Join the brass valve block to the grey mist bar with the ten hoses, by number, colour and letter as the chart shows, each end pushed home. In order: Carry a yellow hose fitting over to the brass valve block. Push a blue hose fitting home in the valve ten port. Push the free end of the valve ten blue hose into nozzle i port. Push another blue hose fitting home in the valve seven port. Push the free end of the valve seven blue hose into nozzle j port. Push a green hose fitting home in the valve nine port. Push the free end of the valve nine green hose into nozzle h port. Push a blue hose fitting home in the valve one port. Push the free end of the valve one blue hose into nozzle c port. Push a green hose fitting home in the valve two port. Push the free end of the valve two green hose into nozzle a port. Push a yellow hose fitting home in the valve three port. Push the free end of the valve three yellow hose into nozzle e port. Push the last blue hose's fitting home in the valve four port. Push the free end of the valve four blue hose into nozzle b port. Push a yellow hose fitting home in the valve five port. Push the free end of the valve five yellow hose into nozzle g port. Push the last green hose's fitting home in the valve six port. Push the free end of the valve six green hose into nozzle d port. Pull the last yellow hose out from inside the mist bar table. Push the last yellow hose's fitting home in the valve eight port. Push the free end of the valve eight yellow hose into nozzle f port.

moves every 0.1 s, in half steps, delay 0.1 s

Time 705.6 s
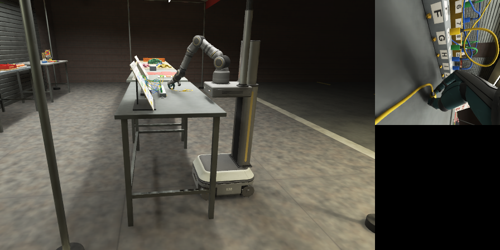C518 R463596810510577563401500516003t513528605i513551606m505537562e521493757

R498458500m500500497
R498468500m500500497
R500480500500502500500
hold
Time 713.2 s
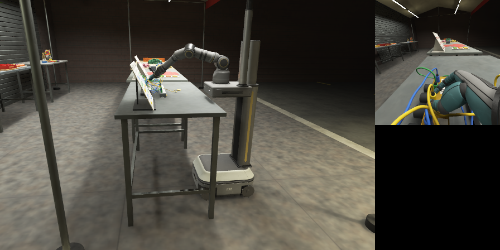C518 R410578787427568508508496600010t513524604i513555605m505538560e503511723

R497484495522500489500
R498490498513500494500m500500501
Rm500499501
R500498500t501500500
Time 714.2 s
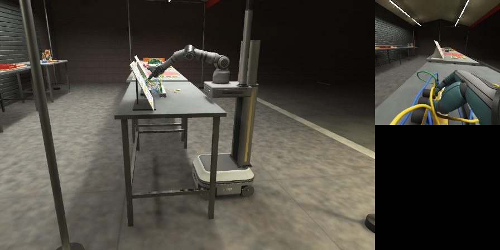C518 R409576787430570517507484598007t512526604i513554605m505536562e502514718

Rt500504500i501495500
Rt500504499i500497499m500500499
Rt500504499i500497499m500500498
Rt500504499i500496499m500500497
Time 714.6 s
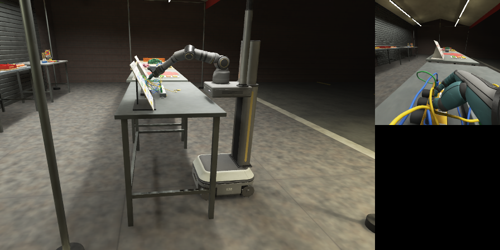C518 R410576787430570517507484598001t513529604i513549605m505536562e502514718

hold
R500502500m500500497
R500506498t500503499e497510491
R498510498e498516490
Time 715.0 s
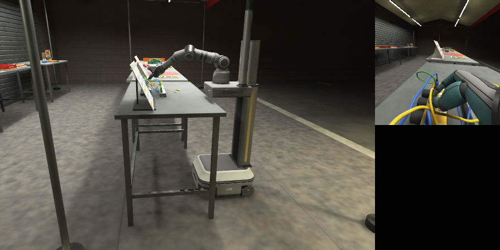C518 R410576787430570517507484598000t513530604i513548605m505537559e502514718

R498512498
R498512500
hold
hold
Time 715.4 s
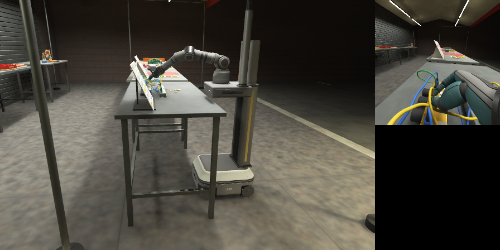C518 R410577787430570517507484598000t515531604i513548605m505537558e502515716

hold
Rt498507498i501493497
R498512502t499512496i502487495m500500498
R498514502t500515495i503485494e497516495
R500518502m500500497
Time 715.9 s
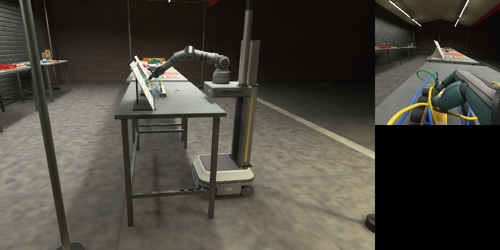C518 R410577787430569517507484598000t515532604i513547605m506537557e502516716

R500520500
R498522500m500500498
R500524500
R498524500e497522493
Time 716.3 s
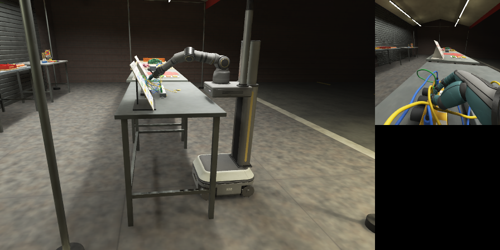C518 R410577787430569517507484598000t518533604i516548606m506537554e502517715

R498524500i500484493m500501499
R496516501
R498508502
R498502502
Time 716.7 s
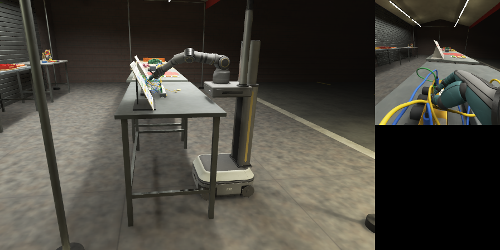C518 R410578787430569517508483598000t517534604i514548605m506537553e502519714

Rt497510496i502488495
R498502502t498511496i502487495
Rt498512495i502486494
Rt498513495i502484494
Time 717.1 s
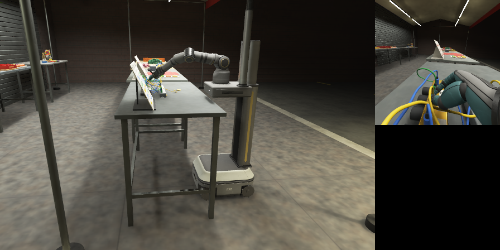C518 R410578787430570517507484598000t516533604i514548605m506538553e502519714

R498504502
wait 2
R500502500i502485494
R500498500t498507497i501491496m500500502
Rt497496500i499501499m500497504
R500496500t497489501i498509500m500499505
